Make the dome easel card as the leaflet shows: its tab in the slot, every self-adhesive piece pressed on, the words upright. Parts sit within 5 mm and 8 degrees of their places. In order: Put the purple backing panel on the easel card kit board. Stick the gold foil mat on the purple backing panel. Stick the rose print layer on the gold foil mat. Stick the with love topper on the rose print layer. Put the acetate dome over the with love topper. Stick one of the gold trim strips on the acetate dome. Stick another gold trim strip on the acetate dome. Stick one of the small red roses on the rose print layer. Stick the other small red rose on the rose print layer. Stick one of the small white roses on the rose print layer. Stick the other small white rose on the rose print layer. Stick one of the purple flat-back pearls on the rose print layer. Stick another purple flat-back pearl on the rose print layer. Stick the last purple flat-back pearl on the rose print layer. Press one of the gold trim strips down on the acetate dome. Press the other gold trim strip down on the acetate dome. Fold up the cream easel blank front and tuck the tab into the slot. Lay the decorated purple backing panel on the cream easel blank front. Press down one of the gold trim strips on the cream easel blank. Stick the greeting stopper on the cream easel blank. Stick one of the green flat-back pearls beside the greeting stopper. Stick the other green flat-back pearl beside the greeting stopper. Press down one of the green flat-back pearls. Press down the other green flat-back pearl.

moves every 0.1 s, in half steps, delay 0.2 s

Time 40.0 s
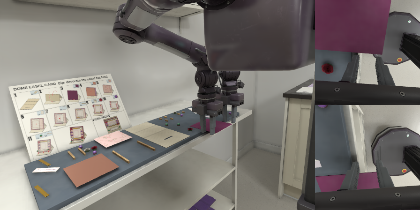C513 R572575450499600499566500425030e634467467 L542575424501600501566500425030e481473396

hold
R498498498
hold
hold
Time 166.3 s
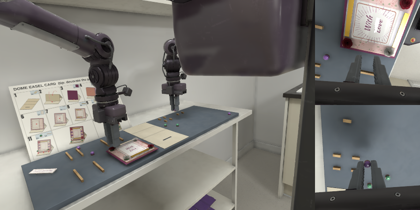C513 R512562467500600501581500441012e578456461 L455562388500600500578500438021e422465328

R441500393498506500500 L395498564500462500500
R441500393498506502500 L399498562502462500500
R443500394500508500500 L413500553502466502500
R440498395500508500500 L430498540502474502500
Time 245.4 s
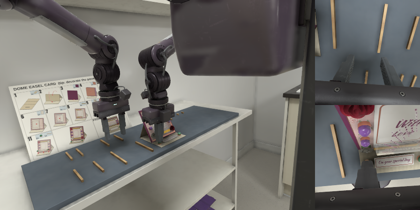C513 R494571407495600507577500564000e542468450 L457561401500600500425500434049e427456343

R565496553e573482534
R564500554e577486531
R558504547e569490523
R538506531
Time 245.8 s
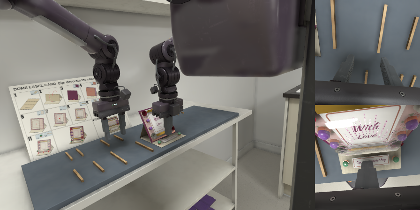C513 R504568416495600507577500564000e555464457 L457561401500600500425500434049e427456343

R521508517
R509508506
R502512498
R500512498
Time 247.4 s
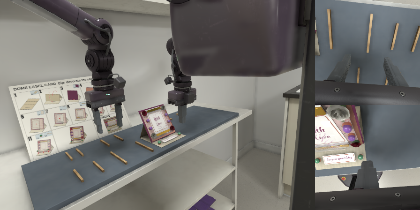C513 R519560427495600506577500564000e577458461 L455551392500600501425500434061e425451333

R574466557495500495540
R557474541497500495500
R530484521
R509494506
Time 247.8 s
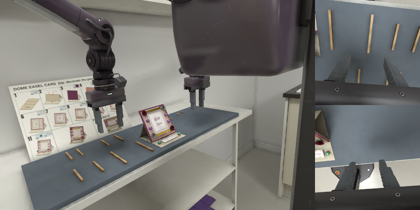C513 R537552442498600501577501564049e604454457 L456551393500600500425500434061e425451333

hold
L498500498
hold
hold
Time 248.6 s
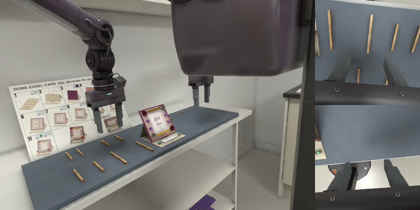C513 R541550445500600500577500564060e609454455 L456551393500600500425500434061e425451333

hold
hold
hold
hold
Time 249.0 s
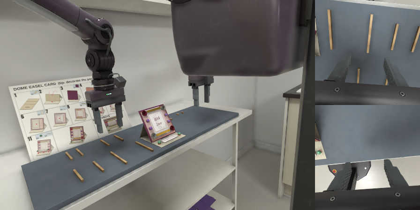C513 R541550445500600500577500564060e609454455 L455551393500600500425500434061e425451333

hold
hold
hold
hold
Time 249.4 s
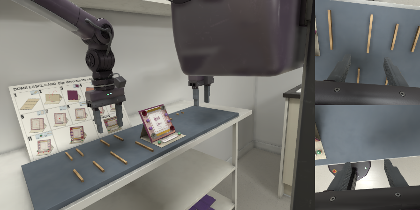C513 R541550445500600500577500564060e609454455 L456551393500600500425500434061e425451333

done
